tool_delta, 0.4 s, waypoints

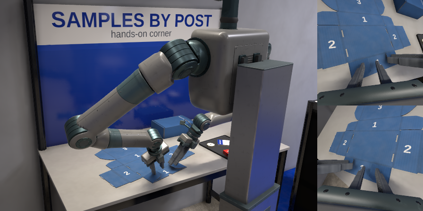R 96 752 1408, -52 85 -6, 58 40 71, 38. L 17 751 1335, 10 85 51, 77 -40 50, 40. Base. Camera 1589, 1 30 95, 100 -3 0

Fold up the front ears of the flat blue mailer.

R498527467468519494494 L498473467532519505493 B500500500
